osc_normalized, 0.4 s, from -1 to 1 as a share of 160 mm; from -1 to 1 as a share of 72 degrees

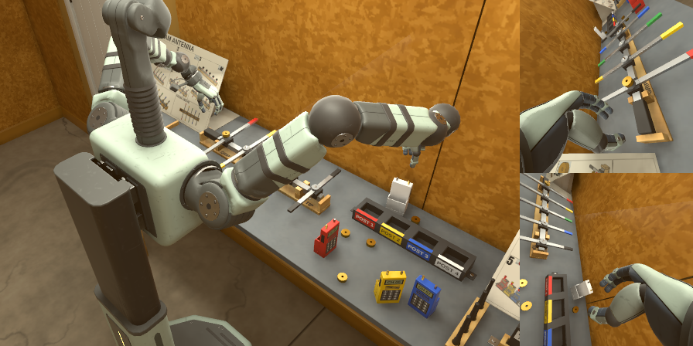R 526 -400 315, 1 -1 -100, 76 65 0, 35, tips 12 15 104, 20 63 105, 6 63 105, -9 34 55. L 519 362 130, 0 0 -100, -50 86 0, 35, tips 13 -16 104, 20 -63 105, 6 -64 106, -8 -34 56. Base. Camera -375 -747 1031, 55 53 -65, 68 -73 -2

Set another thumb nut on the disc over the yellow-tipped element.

[0.002, -0.006, -0.003, 0.000, 0.000, 0.000, 0.13, 0.000, 0.000, 0.000, 0.000, 0.000, 0.000, 0.000, 0.000, 0.000, 0.000, 0.000, 0.000, 0.001, -0.006, 0.002, 0.000, 0.000, 0.000, 0.13, 0.000, 0.000, 0.000, 0.000, 0.000, 0.000, 0.000, 0.000, 0.000, 0.000, 0.000, 0.000, 0.000, -0.640, -0.001]
